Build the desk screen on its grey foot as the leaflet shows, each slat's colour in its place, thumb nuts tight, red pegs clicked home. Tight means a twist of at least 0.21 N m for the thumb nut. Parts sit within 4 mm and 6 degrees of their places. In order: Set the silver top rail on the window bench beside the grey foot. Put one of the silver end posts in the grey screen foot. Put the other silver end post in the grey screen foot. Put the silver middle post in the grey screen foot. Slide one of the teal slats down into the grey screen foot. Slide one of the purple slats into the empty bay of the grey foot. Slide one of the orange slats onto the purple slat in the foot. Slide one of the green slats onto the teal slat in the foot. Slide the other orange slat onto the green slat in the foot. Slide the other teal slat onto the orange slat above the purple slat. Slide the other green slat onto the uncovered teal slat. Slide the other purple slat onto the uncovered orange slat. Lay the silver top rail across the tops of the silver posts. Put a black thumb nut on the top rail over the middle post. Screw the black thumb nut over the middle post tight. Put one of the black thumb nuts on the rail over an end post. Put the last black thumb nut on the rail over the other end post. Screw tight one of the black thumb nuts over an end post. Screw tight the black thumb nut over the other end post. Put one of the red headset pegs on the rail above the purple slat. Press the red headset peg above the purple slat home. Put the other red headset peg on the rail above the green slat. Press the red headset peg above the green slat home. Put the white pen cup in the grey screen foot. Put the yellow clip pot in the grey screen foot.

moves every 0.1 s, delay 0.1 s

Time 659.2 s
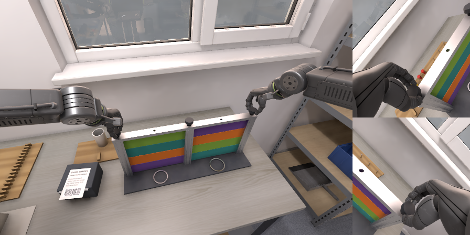C542 R577602374500600498478501598022t511522604i521556606m506556605r492534552l483533547e612543284 L455602346499600498482498402022t515478605i520445605m505443605r492467551l483467546e395535280 E499541

R499499499501562499500 L497499501501562498500e489524494
R499499500501563499500t505517495m500491497r500500498l500500498 L498499501501563499500t498483495i499507498r500499498l500499498
R499499500501559499500 L498499501501559498500
R499499500501541499500 L499499501501542498500
Rt503516496i498489497m500493498r500501498l500501499 L499499501t496483495r499499499l500499499
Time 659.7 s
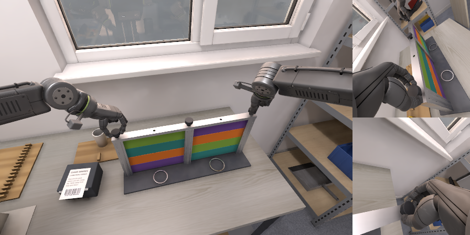C542 R577602374499600500561501579022t512522604i521556606m505556605r492534549l482533544e603538292 L455602346498600500413498451022t516478605i520444605m505443605r492466549l482466544e390545278 E499541

R499499499500507499500t503515496i498490497
Rt504514496m500494498 L499499501500502499500
Rt504512497i498491498m500495498r500501499l500501499 Lt495483495r500499499l500499500
Rt504508499i499493499m500497499
Rr499501500l500501500
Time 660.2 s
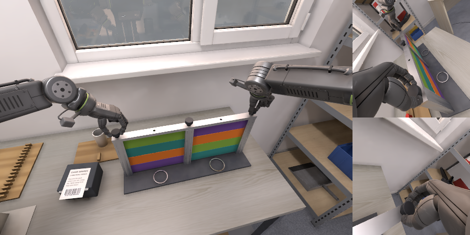C542 R577602374500600500569500572022t512521604i520556606m505556605r492535547l482535543e600538294 L455602346500600500407500462022t516478605i520444605m505443605r492465547l482465543e391548279 E499541

R499499500t503507498i499493498 Lt495485495i499507498m500507498
R499499500500494500500t501504499i499497499m500498499r500501500 L499499501500494500500t497493498i500503499m500503499
R499499500500486500500t500500499i499500500m500500499r501500500 L499499501500485500500t500501500i500499500m500499500
R499499499500471500500t500499500i500501500m500501500e517501487 L499499501500470501500
R499499499500456500500t500499500i500502500m500502500 L499499501500455501500t500501500i499498500m500498500
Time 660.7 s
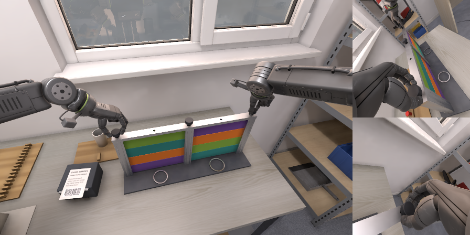C542 R577602374500600500563500578025t512520604i520557606m505557605r492536547l482535543e601538293 L455602346500600500411500454025t516480605i520443605m505442605r492464547l482465543e390547278 E499541

R500499498500444500500t500498500i500503500m500502500 L500499499501443500500t500502500i500498500m500498500e498484493
R501499498500437500500t500496500i500505500m500504500 L501498498501437500500t500503500i500497500m500497500
R502499498501435500500t500497500m500504500 L502498498502434499500
R501499500501435501500t500499500 L501498500502433499500
R501499500501435501500m500501500r499499501l500499501 L500498501502433500500t499501500r500500501l500500502e528489530
